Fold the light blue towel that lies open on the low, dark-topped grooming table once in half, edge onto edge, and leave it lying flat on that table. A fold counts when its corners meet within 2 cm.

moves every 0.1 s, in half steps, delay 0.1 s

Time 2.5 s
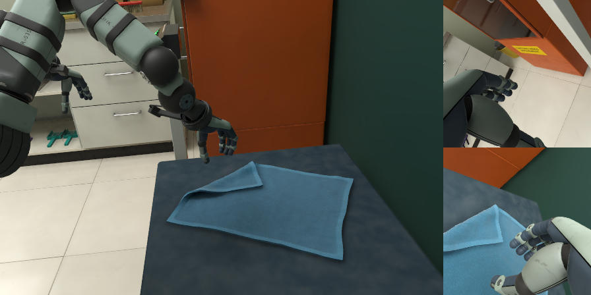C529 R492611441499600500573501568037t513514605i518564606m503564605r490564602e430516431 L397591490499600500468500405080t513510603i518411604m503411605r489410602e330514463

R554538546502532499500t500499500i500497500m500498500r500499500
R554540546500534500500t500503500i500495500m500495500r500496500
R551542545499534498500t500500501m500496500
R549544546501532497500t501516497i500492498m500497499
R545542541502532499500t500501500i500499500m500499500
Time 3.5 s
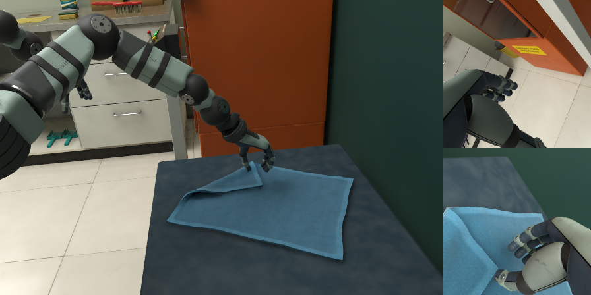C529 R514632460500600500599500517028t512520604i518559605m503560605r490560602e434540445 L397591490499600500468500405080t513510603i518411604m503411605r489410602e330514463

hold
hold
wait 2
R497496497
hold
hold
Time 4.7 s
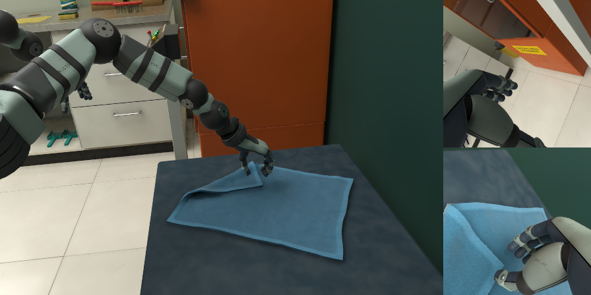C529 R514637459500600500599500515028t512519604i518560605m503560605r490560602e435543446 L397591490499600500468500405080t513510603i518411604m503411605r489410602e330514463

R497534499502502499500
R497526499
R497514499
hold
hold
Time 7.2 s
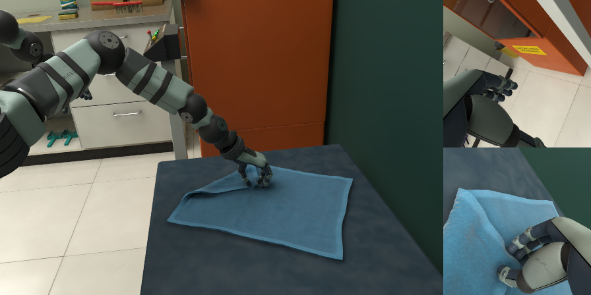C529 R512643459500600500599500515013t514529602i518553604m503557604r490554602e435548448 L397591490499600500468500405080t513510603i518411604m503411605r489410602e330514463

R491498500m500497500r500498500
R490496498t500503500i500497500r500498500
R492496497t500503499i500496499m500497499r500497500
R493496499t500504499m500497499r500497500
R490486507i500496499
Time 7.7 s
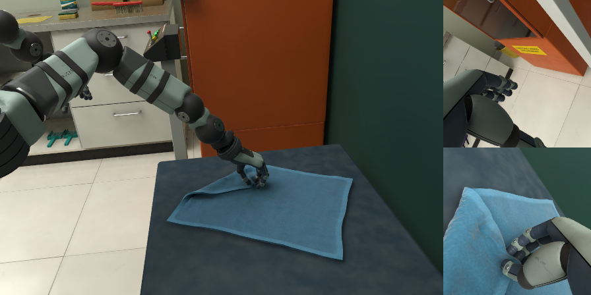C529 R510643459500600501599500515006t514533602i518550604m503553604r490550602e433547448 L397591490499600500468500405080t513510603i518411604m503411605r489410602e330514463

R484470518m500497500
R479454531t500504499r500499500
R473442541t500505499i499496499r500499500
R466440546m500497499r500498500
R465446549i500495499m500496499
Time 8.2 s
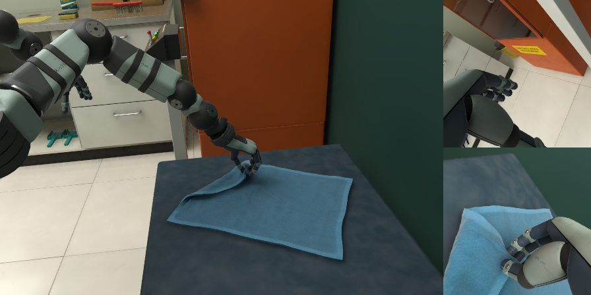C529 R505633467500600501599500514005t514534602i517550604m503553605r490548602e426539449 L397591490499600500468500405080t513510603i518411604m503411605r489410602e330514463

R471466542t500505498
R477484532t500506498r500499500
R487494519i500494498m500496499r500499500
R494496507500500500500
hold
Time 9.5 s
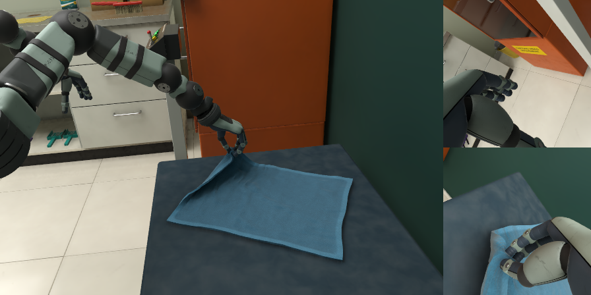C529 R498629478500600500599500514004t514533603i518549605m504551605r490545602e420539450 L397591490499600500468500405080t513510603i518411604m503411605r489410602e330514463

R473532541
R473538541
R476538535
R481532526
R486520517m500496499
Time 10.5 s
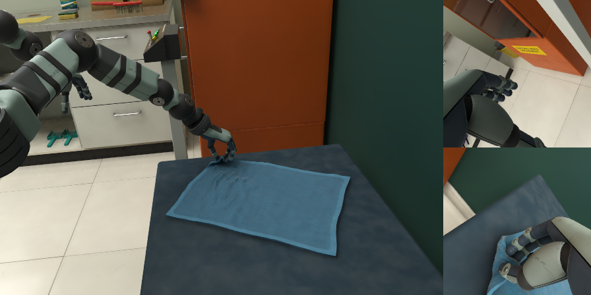C529 R491640489500600500599500514017t513525604i518554605m503555605r490553602e418548454 L397591490499600500468500405080t513510603i518411604m503411605r489410602e330514463

Rt500498500m500501500
Rr500501500
hold
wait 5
R489484509t500497500i500502500m500503500r500503500
R482468517t500496500i500504500m500504500r500504500
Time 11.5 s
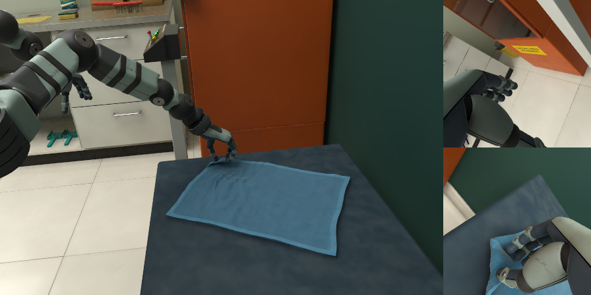C529 R491639490500600500599500514021t512523604i518556605m503556605r490556602e418547454 L397591490499600500468500405080t513510603i518411604m503411605r489410602e330514463

R482446513i500503500r500504500
R487432501e477464493
R496438491
R502452486
R502474490
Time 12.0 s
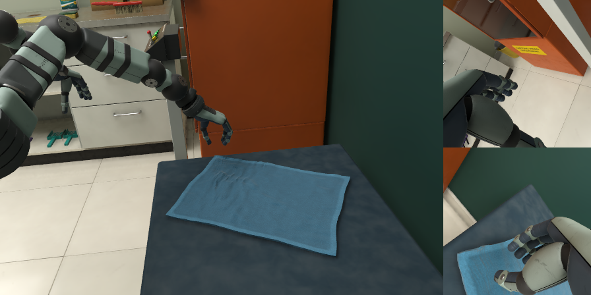C529 R489625490500600500599500514028t512519604i518559605m503560605r490560602e413538452 L397591490499600500468500405080t513510603i518411604m503411605r489410602e330514463

R500490496
hold
hold
R506498484500506500500
R517498466500512500500
R534498445500514500500
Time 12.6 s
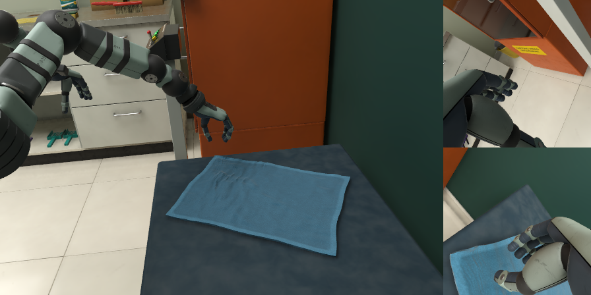C529 R490624487500600500599500511028t512519604i518559605m503560605r490560602e414537451 L397591490499600500468500405080t513510603i518411604m503411605r489410602e330514463

R545500429500514500500
R550500418500514500500
R552500412500514500500
R554500411500512500500
R553500410500512500500
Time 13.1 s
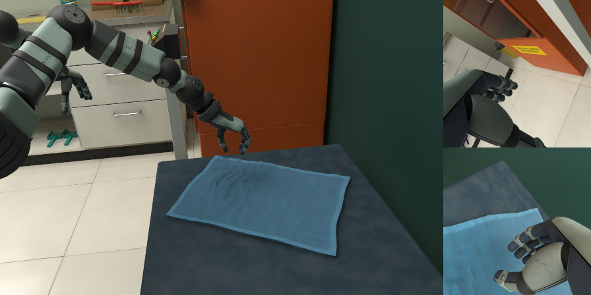C529 R503624467500600500600500498028t512519604i518559605m503560605r490560602e424534447 L397591490499600500468500405080t513510603i518411604m503411605r489410602e330514463

R553500410499514498500
R554500411499514498500e547508483
R554502411500514500500e550510479
R554502411500514500500
R554502411500514500500
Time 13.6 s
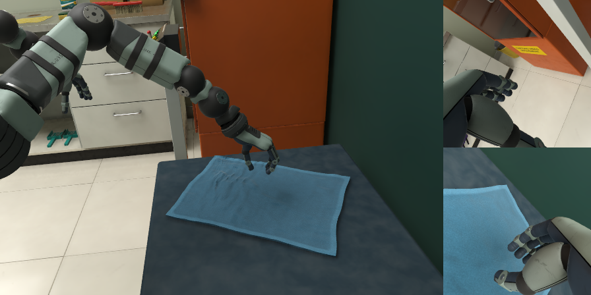C529 R518625443500600500599500486028t512519604i518559605m503560605r490560602e437535441 L397591490499600500468500405080t513510603i518411604m503411605r489410602e330514463

R554504411500512500500
R554506411499512498500
R554506411499514498500
R552506412502514499500
R550510413502514499500
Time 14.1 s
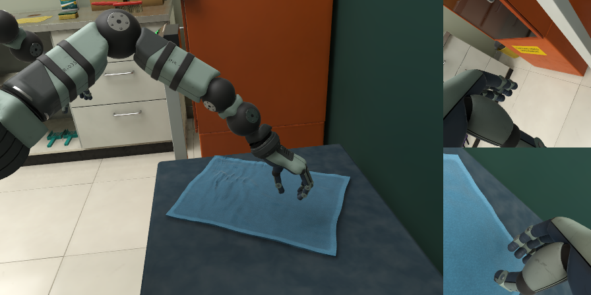C529 R534627420500600500596500474028t512519604i518559605m503560605r490560602e453538430 L397591490499600500468500405080t513510603i518411604m503411605r489410602e330514463

R549514416499514498500
R545518425499514498500
R531520444500512500500
R519520465500512500500
R507512486
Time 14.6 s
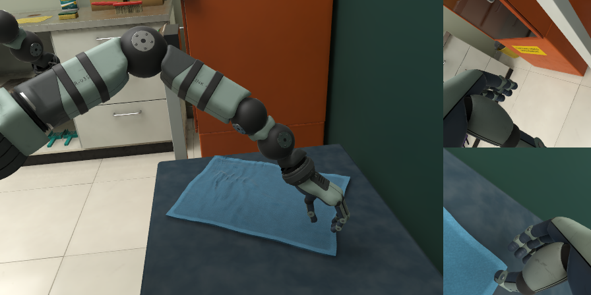C529 R545632401500600500592500462028t512519604i518559605m503560605r490560602e463545420 L397591490499600500468500405080t513510603i518411604m503411605r489410602e330514463

R500502496
hold
hold
R492508493
R490520487
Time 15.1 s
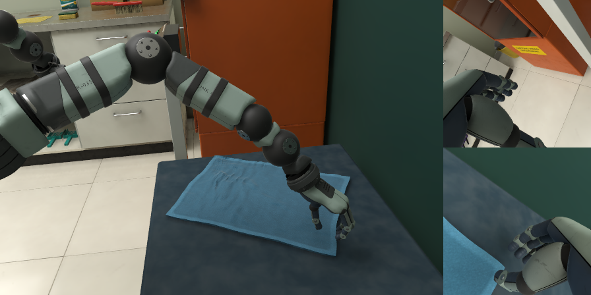C529 R546634399500600500592500460028t512519604i518559605m503560605r490560602e464546419 L397591490499600500468500405080t513510603i518411604m503411605r489410602e330514463

R488532483e504526505
R489538485
R491536491
R495530494
R497516497
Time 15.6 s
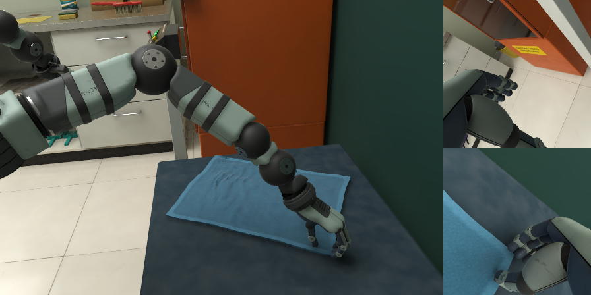C529 R544644396500600500592500460028t512519604i518559605m503560605r490560602e465552420 L397591490499600500468500405080t513510603i518411604m503411605r489410602e330514463

hold
hold
hold
R496502500t500502500i500498500m500498500r500498500
R492502502t500504500i500496500m500495500r500495500
R491502504t500505500i500495500r500495500
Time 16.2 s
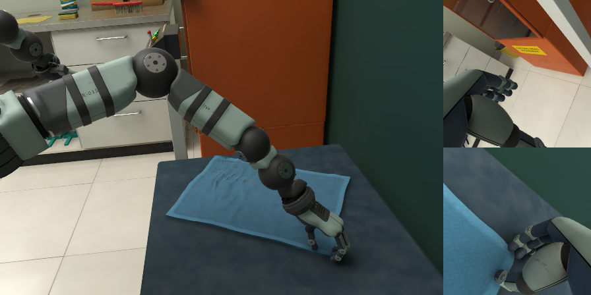C529 R543644396500600500592500460024t513521604i518558605m503558605r490558602e465553420 L397591490499600500468500405080t513510603i518411604m503411605r489410602e330514463

R491502504i500494500m500495500r500495500
R490502502t500503500i500495500m500495500r500495500
R490502502t500503500i500494500m500495500r500495500
R490502502t500502500i500495500m500495500r500495500
R490502502t500502501i500494500m500495500r500494500
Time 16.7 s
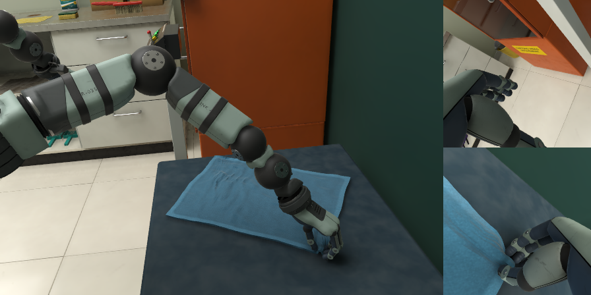C529 R542644397500600500592500460010t512527604i518550606m504550605r490551602e464552421 L397591490499600500468500405080t513510603i518411604m503411605r489410602e330514463

R492502502t500502500i500494499m500495500r500494500
R490502502t500503500i500493499m500495500r500494500
R482496508t500505500i500493499m500495500r500494500
R469488514i500498499m500495500r500494500
R454478519500502500500t501506500m500495500r500495500
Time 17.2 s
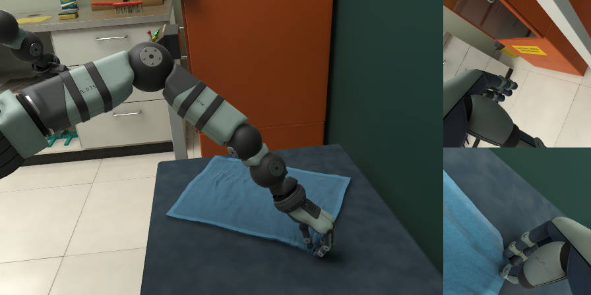C529 R538643399500600500592500460005t511528605i518546606m503544606r489542603e462549424 L397591490499600500468500405080t513510603i518411604m503411605r489410602e330514463

R442468527t502508500m500494500
R431458532t502509499
R427452533m500497499
R427448533t502512496i499494498m500495497
R431446532t502517494i499491497m501493496e433450531
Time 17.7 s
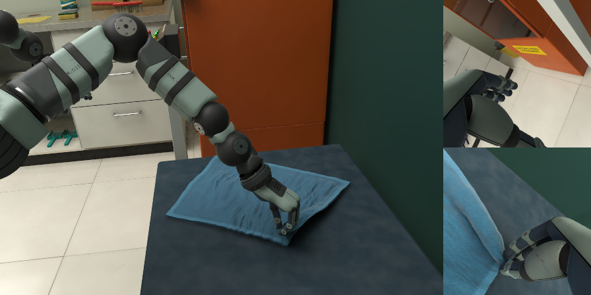C529 R520633407500600500591500459002t512531606i518547606m503542607r489539603e448535433 L397591490499600500468500405080t513510603i518411604m503411605r489410602e330514463

R435440530t502519493i499489497m501492496e430450525
R436436529e429448517
R436434527e425448510
R437438526e423454504
R440444527e425462504
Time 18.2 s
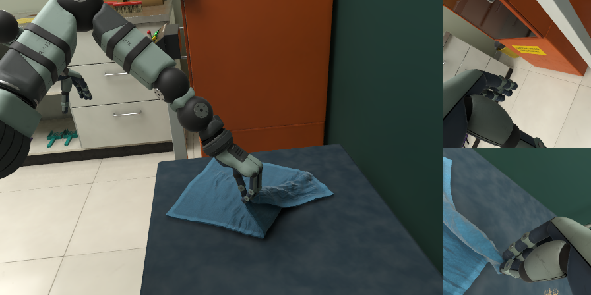C529 R503616415501600500591499459000t512531606i518545606m503541607r489539603e428521437 L397591490499600500468499405080t513510603i518411604m503411605r489410602e330514463

R442454527
R453468522
R466478513
R483488506
hold
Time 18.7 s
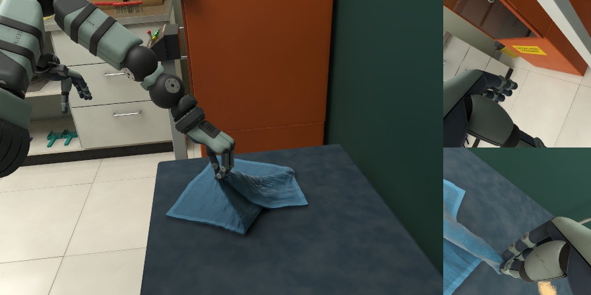C529 R493608420500600500591500459000t512531606i518545606m503541607r489539603e414516437 L397591490499600500468500405080t513510603i518411604m503411605r489410602e330514463

hold
hold
R497498499
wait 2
R487502506
R475506513
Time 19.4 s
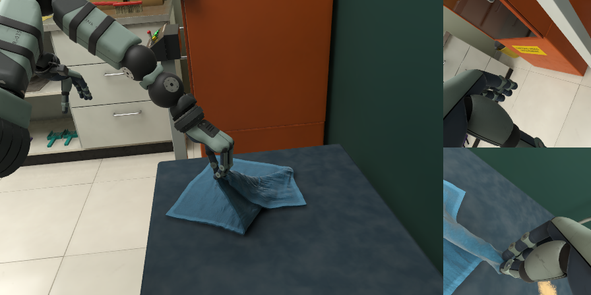C529 R492609420500600500591500459000t512531606i518545606m503541607r489539603e413516437 L397591490499600500468500405080t513510603i518411604m503411605r489410602e330514463

R463512519
R454520523e478498501
R448530526e490492493
R451540527e500496496
R455550523e506512508
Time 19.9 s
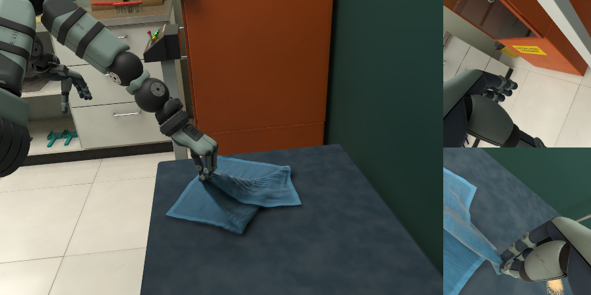C529 R481615427500600500591500459000t512531606i518545606m503541607r489539603e409515438 L397591490499600500468500405080t513510603i518411604m503411605r489410602e330514463

R461558520501500502500e515522518
R465562516e523530522
R473564512e520540528
R480562509e513548534
R483558506
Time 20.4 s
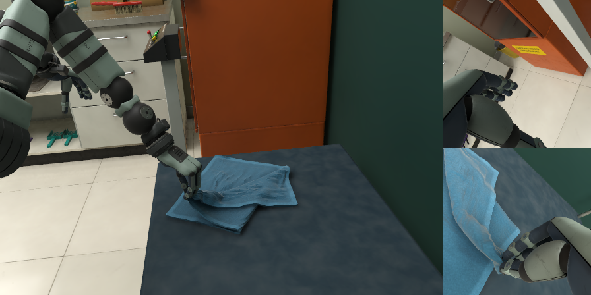C529 R473631431500600500591500460000t512531606i518545606m503541607r489539603e413524444 L397591490499600500468500405080t513510603i518411604m503411605r489410602e330514463

R488544503
R492532502
R496514500t502512496i499496498m501498498r500504500
R497504499t501501498i500505499m501507498r499511500
Rt501493499i500510500m501515500r499515500
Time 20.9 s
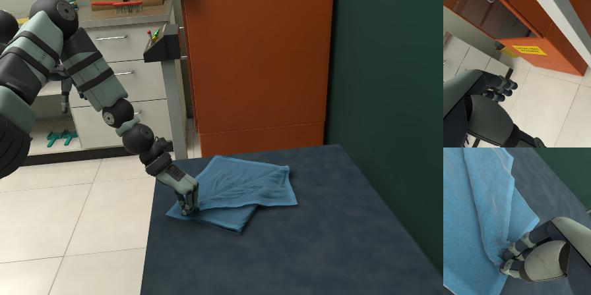C529 R471640432500600500591500459000t512531606i518545606m503542607r489540602e414531448 L397591490499600500468500405080t513510603i518411604m503411605r489410602e330514463

Rt501491499i500510499m500514499r500510500
Rt500491500i500508500m500510499r501509500
Rt500496500i500503500m500503499
hold
Rm500499500
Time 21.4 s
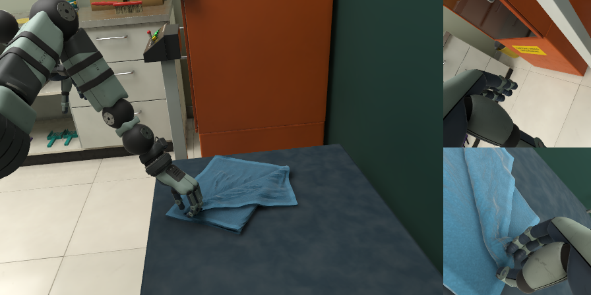C529 R471640432500600500591500460021t513523604i518556605m503557605r490556602e414531448 L397591490499600500468500405080t513510603i518411604m503411605r489410602e330514463

hold
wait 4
R500478500500492500500t500496500i500504500m500504500r500504500
R506456499499486498500
R524436500501484497500
R545428502502482499500
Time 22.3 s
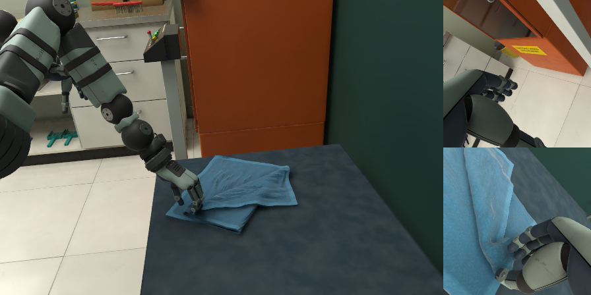C529 R472634432500600500594500466027t513520605i518559605m503559605r490560603e413524444 L397591490499600500468500405080t513510603i518411604m503411605r489410602e330514463

R567438502500482500500
R584454506500482500500
R594470508500482500500
R596480507500484500500
R597492506499484498500
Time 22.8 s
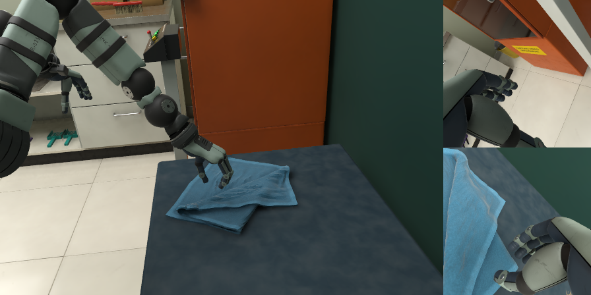C529 R493622434500600500598500482028t513519604i518560605m503560605r490560603e427518435 L397591490499600500468500405080t513510603i518411604m503411605r489410602e330514463

R597500506499482498500
R596510507500482500500
R596516507500482500500
R590526505501482497500
R581532505501482497500
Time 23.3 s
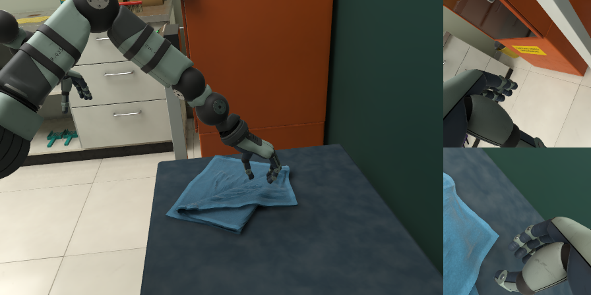C529 R520625436499600500600501498028t513519604i518560605m503560605r490560603e446528430 L397591490499600500468500405080t513510603i518411604m503411605r489410602e330514463

R559534504502484499500
R536530501502484499500
R513518500
hold
hold
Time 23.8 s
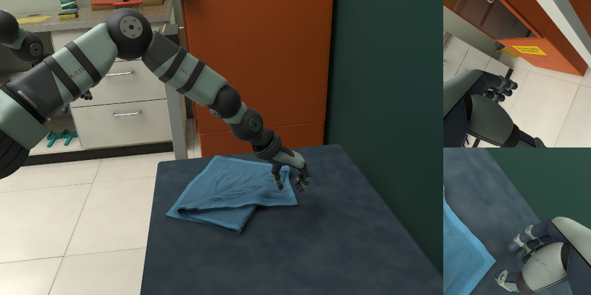C529 R532632437500600500599500510028t513519604i518560605m503560605r490560603e455536427 L397591490499600500468500405080t513510603i518411604m503411605r489410602e330514463

hold
R498512501
R497526503
R497540503
R498544501
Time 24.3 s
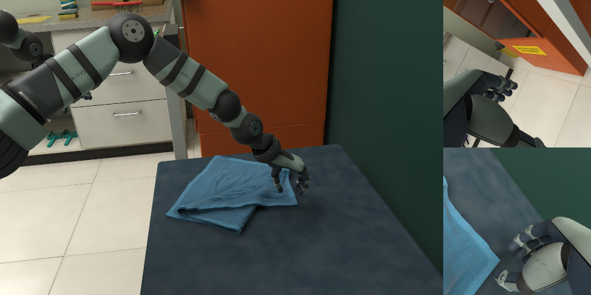C529 R531636438500600501599500510028t513519604i518560605m503560605r490560603e456540428 L397591490499600500468500405080t513510603i518411604m503411605r489410602e330514463

R497540499
R497532499
R498518501
R497504499
hold
